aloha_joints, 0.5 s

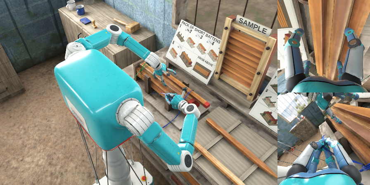R joints 16 29 -29 100 99 -54 101, 399 -53 1018, 8 97 -24, 15 -25 -96, 0, tips 0 -4 125, 7 0 126, 0 4 127, -7 0 127. L joints 74 37 -88 97 48 -68 132, 531 116 990, 50 -1 -87, -62 -70 -35, 126, tips 0 70 123, 69 0 123, 0 -69 123, -70 0 123. Torso joints 592. Base. Camera -320 -792 2093, 40 58 -71, 79 -62 -6
[1.300, 0.639, -1.529, 1.686, 0.832, -1.178, 2.303, 1.00, 0.000, 0.070, 0.123, 0.069, 0.000, 0.123, 0.000, -0.069, 0.123, -0.070, 0.000, 0.123, 0.287, 0.500, -0.505, 1.745, 1.736, -0.948, 1.771, 0.00, 0.000, -0.004, 0.125, 0.007, 0.000, 0.126, 0.000, 0.004, 0.127, -0.007, 0.000, 0.127, 0.592, 0.000, 0.000, 0.000]

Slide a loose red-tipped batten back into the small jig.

[1.306, 0.641, -1.523, 1.680, 0.832, -1.180, 2.299, 0.88, 0.000, 0.064, 0.125, 0.069, 0.000, 0.123, 0.000, -0.069, 0.123, -0.065, 0.000, 0.125, 0.288, 0.499, -0.504, 1.740, 1.738, -0.949, 1.768, 0.00, 0.000, 0.015, 0.114, -0.018, 0.000, 0.107, 0.000, -0.024, 0.111, 0.020, 0.000, 0.109, 0.592, 0.000, 0.000, 0.000]
